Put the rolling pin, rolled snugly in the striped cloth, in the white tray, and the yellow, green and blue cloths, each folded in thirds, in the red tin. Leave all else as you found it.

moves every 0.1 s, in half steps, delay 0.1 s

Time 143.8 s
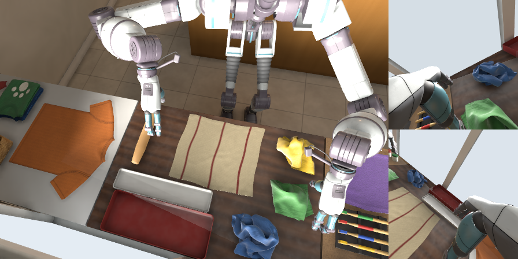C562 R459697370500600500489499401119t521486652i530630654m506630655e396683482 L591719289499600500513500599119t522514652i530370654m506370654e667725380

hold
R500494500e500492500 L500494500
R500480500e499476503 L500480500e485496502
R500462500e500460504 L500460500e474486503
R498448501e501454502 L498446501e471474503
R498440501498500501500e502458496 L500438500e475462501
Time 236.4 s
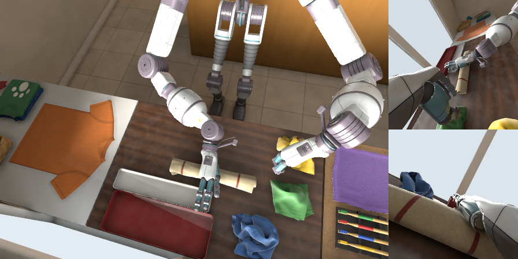C562 R505761313497584446470448420034t566630592i537677619m506690626e442726455 L573716325500600500594500533030t522467653i530416655m506417655e661704414

R500496500t501500500
R501488502t500500501
R501478502t501499500
R501470502t504499500
R500464504500500500500t503499500
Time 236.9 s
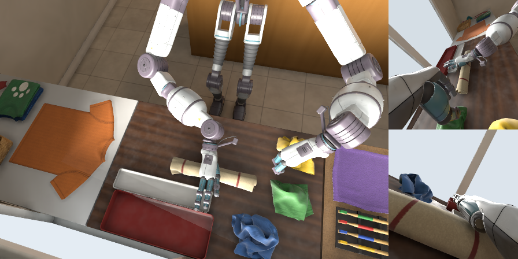C562 R505757313497584446470448420034t568629592i537677619m506690626e441726455 L573716325500600500594500533030t522467653i530416655m506417655e661704414

R501462506502500499500t502500500e486482492
R502456511509500499500t503499500
R500448516519498501500
R501442525528498500500
R501440530532498500500
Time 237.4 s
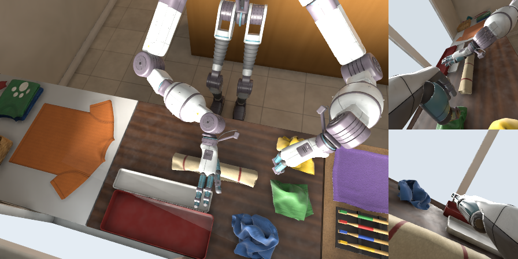C562 R505746317498589455471457415035t573628592i537677619m506690626e437719451 L573716325500600500594500533030t522467653i530416655m506417655e661704414

R503436533537498500500e484448461
R504438535539498500500e489444458
R503442533538498499500e495446459
R504448530537498500500
R502456524530498499500
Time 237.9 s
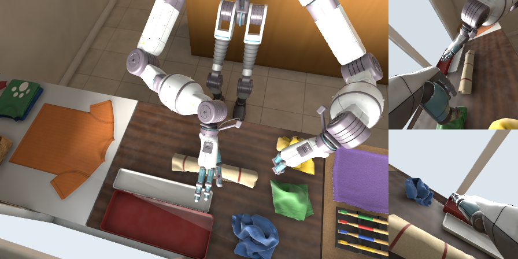C562 R506733326499598481472482406035t573628592i537677619m506690626e434709444 L573716325500600500594500533030t522467653i530416655m506417655e661704414

R504466519523498500500
R502482511
R499492503
hold
R500500500502500499500
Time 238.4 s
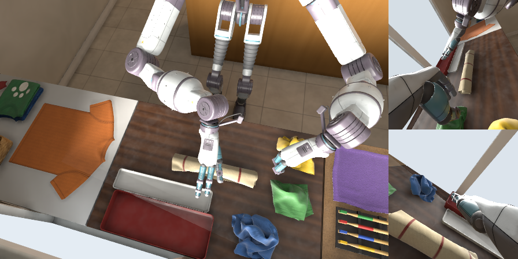C562 R506728330498600494473494404036t573628592i537677619m506690626e435704439 L573716325500600500594500533030t522467653i530416655m506417655e661704414

R500500500
hold
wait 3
Rt511492505i499494507m500497503
Rt527461525i496481519m500487513
Rt517425547i494470526m500470522
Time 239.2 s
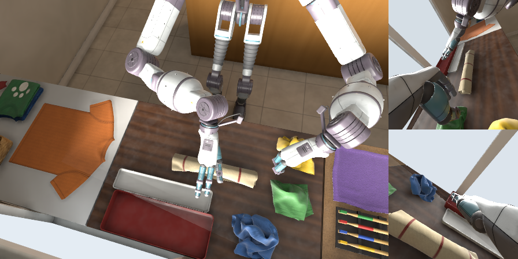C562 R506728330499600495473495404037t579623595i537674623m506688628e435704439 L573716325500600500594500533030t522467653i530416655m506417655e661704414

Rt476397556i494461526m500454523
Rt427396537i496472516m500456515
Rt437433516i498482508m500472506
Rt458465499
Rt486486497i500498501
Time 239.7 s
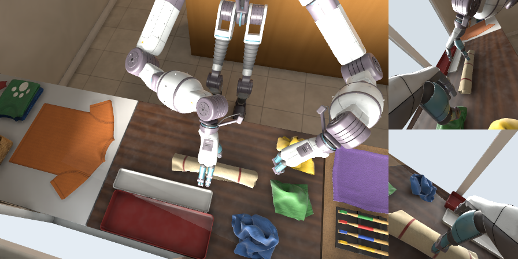C562 R506728330499600495473495404115t532495655i530630654m506632654e435704439 L573716325500600500594500533030t522467653i530416655m506417655e661704414

Rt492499499i500498500m500497500
R503506505497500502500t497506500i500495500m500494500
R506510510495500503500t498510500i500492500m500491500
R509516516492500502500t499510500i500491500m500490500
R509516516489500502500t500505500i500490500m500489500
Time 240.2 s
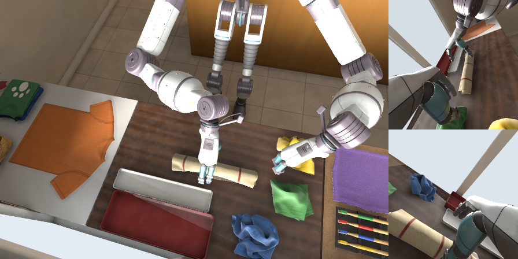C562 R507729331498600493474492404105t522497653i530621654m506623654e435706441 L573716325500600500594500533030t522467653i530416655m506417655e661704414

R510522517490500503500t500506500i500494500m500494500
R510520517490500503500i500495500m500495500
R512522516490500503500t500504500m500499500
R508522514492500502500t500511501i500492501m500495501
R506522510494500501500t500501500i500499500m500497500e494510510
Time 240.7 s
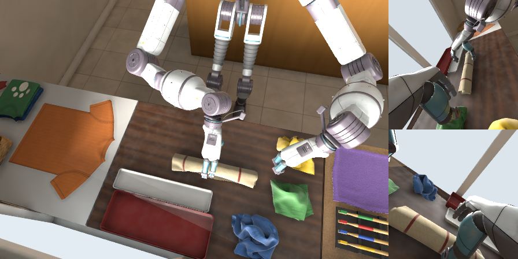C562 R509734335495599484474483405088t522504653i529611654m506614654e434711445 L573716325500600500594500533030t522467653i530416655m506417655e661704414

R503524505496500500500i500501500
R501524502
R500526500498500501500
R500528500
R500528500
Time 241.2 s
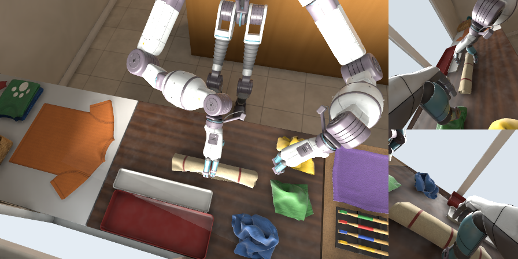C562 R510740336495598481474480406086t521505653i529611655m506611654e434713448 L573716325500600500594500533030t522467653i530416655m506417655e661704414

R499528498
R499530498
R499528498
R500522500497500499500e499504505
R500518500
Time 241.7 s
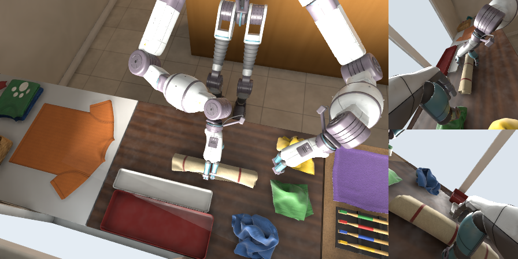C562 R509746335494598481474480406086t521505653i529611655m506611654e435716449 L573716325500600500594500533030t522467653i530416655m506417655e661704414

R500514500
hold
R500502500
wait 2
Rt500504500i500497500m500496500
Rt500506500i500495500m500495500
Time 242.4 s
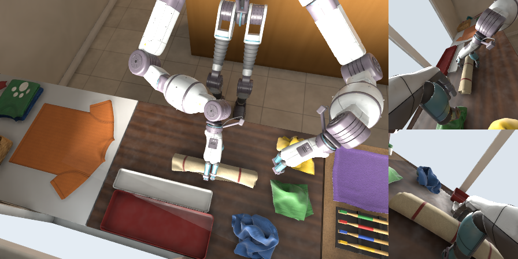C562 R510749335495598480474479406085t521505653i529611655m506611654e434716450 L573716325500600500594500533030t522467653i530416655m506417655e661704414

Rm500495500
R499502498t500506500i500495500m499495500
Rt500505500i500495500m499495500
Rt500505500i500495500m500495500
Rt500504500i500495500m500495500
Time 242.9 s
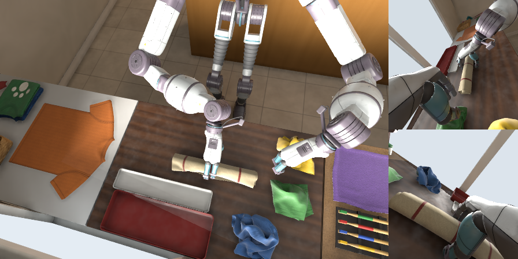C562 R509749335495598480474479406071t521512653i529604655m506604654e434716450 L573716325500600500594500533030t522467653i530416655m506417655e661704414

Rt500504500i500495500m500495500
Rt500504500i500495500m500495500
Rt500504500i500495500m500495500
Rt500504500i501495500m500495500
Rt500504500i501495500m500495500
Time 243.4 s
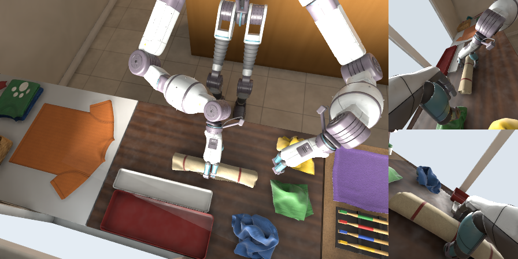C562 R509749335495598480474479406057t521519653i529596655m506596654e434716450 L573716325500600500594500533030t522467653i530416655m506417655e661704414

Rt500504500i500495500m500495500
Rt500504500i500495500m500495500
Ri500495500m500495500
Rt500504500i500494500m500495500
Ri500494500m500495500
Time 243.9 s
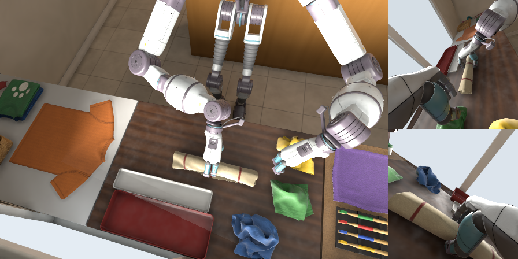C562 R509749335495598480474479406047t522523653i530590655m506590654e434716450 L573716325500600500594500533030t522467653i530416655m506417655e661704414

Rt500505500i500493500m500495500
Rt500501500i500493500m500494500
Rt500501500i500497499m500494499
Rm500493499
Rm500493499
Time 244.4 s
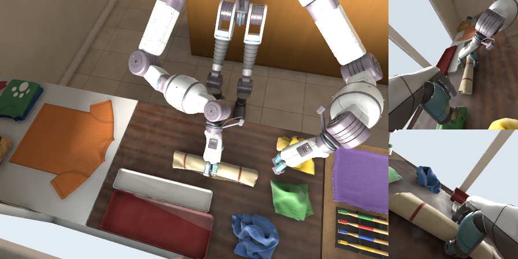C562 R509749335495598480474479406045t521521654i530586656m506586655e434716450 L573716325500600500594500533030t522467653i530416655m506417655e661704414

Rt500510499i500493499m500497499
Rt501522496i499485497m501493497
Rt502534492i499478494m501489495
Rt503537491i499476493m501488496
Rm500487496
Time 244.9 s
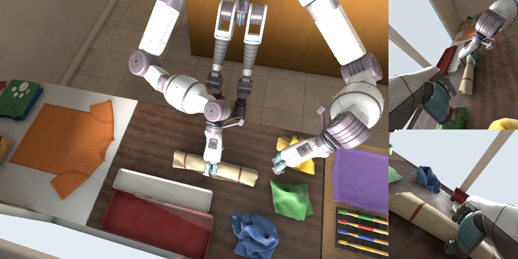C562 R509749335495598480474479406044t522521653i530585655m506585655e434716450 L573716325500600500594500533030t522467653i530416655m506417655e661704414

hold
Rt503537490i500476492
Ri500475492
Rt503538490m501487495
hold
Rm501486495
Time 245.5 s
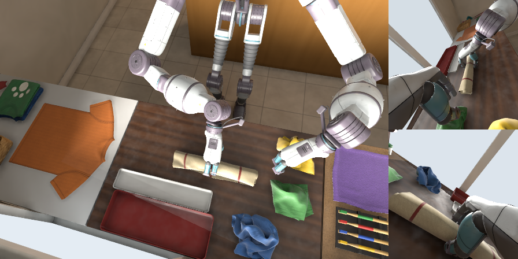C562 R509749335495598480474479406043t521521653i530585655m505584655e434716450 L573716325500600500594500533030t522467653i530416655m506417655e661704414

R500494500503500501500
R500488500504500500500
R499482498508500498500
R499478498508500498500
R498474497508500498500
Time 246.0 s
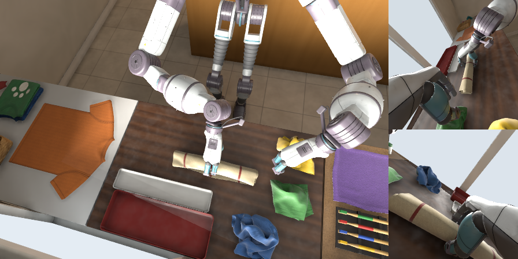C562 R509747335496599484473484405043t521521654i530585655m506584655e435715448 L573716325500600500594500533030t522467653i530416655m506417655e661704414

R501476497508500498500
R499480498508500498500
R500484500508498498500
hold
R500494500
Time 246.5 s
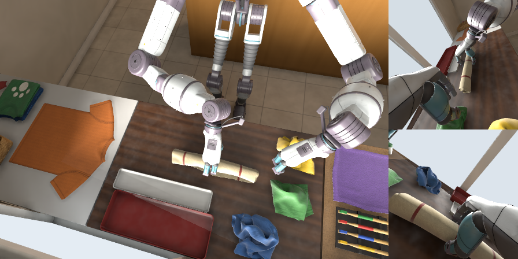C562 R509743335497599490474490404043t521521654i530585655m506584655e435713446 L573716325500600500594500533030t522467653i530416655m506417655e661704414

hold
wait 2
R497488499
R492476498502500499500
R485466495503502498500e491478489
R484464493505500497500
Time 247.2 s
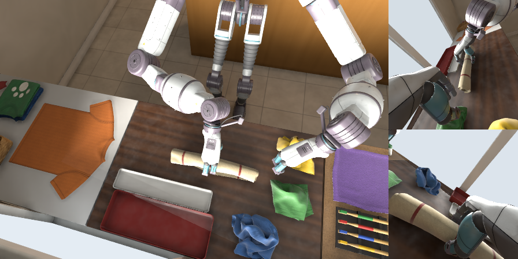C562 R508739334498600491474491404043t521521654i530584655m506584655e434710445 L573716325500600500594500533030t522467653i530416655m506417655e661704414

R482464492506500499500
R480466493506500499500
R475472493
R472478491503500498500
R462482487
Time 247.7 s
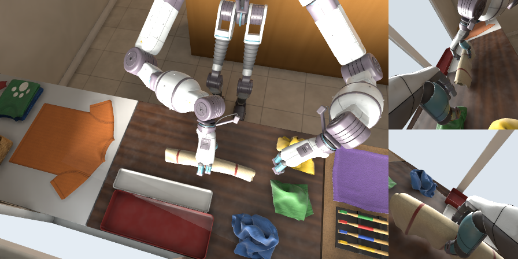C562 R503733333499600495474495404043t521521654i530585655m506584655e432706443 L573717325500600500594500533030t522467653i530416655m506417655e661704414

R453480483503500498500
R446484483
R441484481502500499500e475478505
R437488479503500501500e473478506
R434488478e475478505
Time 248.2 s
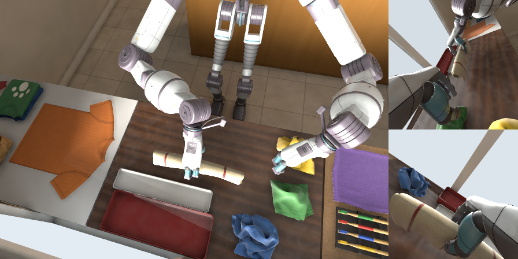C562 R488729328499600498474498404043t521521654i530585655m506584655e426701444 L573716325500600500594500533030t522467653i530416655m506417655e661704414

R438490476502500499500e480482505
R438488476502502499500e481482504
R442492476e485484502
R445496476502500499500
R447498473503500498500
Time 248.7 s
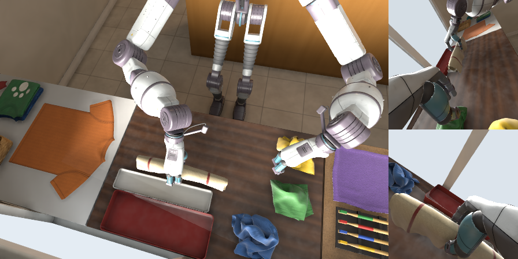C562 R475727323500600500473500404043t521521654i530585655m506584655e423698445 L573717325500600500594500533030t522467653i530416655m506417655e661704414

R449496472
R450498469502500499500
R451500468502500499500
R450500466502500499500
R454500469502500499500
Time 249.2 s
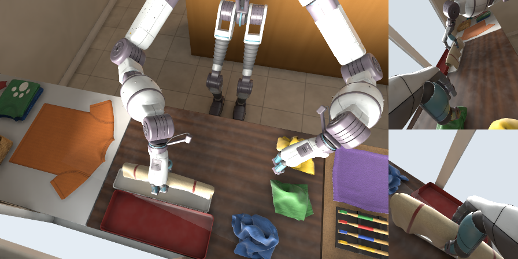C562 R462728315501600503473503404043t521521654i530585655m506584655e422695443 L573716325500600500594500533030t522467653i530416655m506417655e661704414

R457498469503500501500
R462500474
R469500479502500499500
R475500484
R488496491e499488494
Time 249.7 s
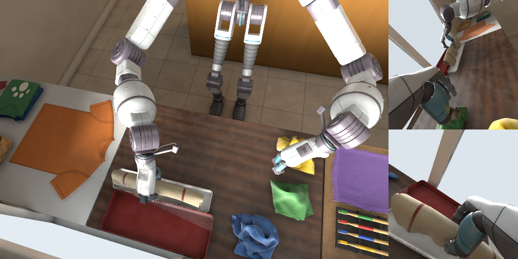C562 R452728308502600505474505404043t521521654i530584655m506584655e424691440 L573717325500600500594500533030t522467653i530416655m506417655e661704414

hold
hold
hold
hold
hold
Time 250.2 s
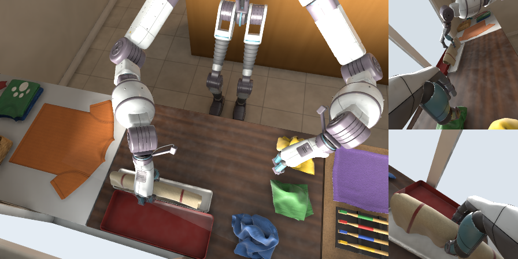C562 R451728307501600505473505404043t521521653i530584655m506584655e423690439 L573717325500600500594500533030t522467653i530416655m506417655e661704414

hold
hold
hold
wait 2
R498506497
R498516489500498500500
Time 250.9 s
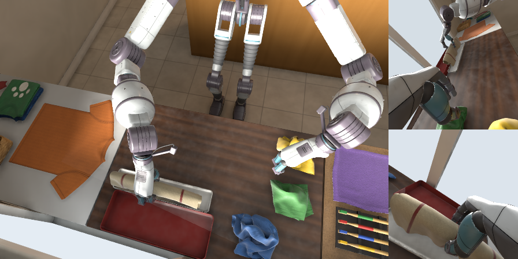C562 R451729307501600505473505404043t521521653i530584655m506584655e423690439 L573716325500600500594500533030t522467653i530416655m506417655e661704414

R498524485
R498526485
R498524489
R500522496500498500500
R502516503
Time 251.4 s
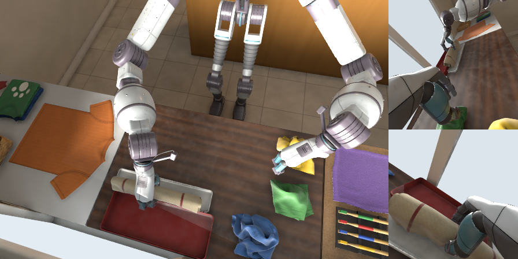C562 R451735304501600505474505403043t521521654i530584655m506584655e426691438 L573717325500600500594500533030t522467653i530416655m506417655e661704414

R503514512498500501500
R505512520
R505514525496500500500
R507512524
R508512521497500499500
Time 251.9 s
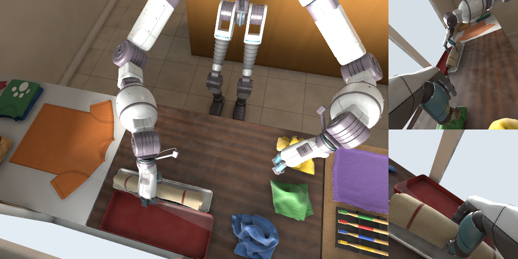C562 R452739308501600503475503403043t521521653i530584655m506584655e424695441 L573717325500600500594500533030t522467653i530416655m506417655e661704414

R505512516498500501500
R503516512498500501500
R503514510497500499500
R502516508497500499500
R501518506498500501500
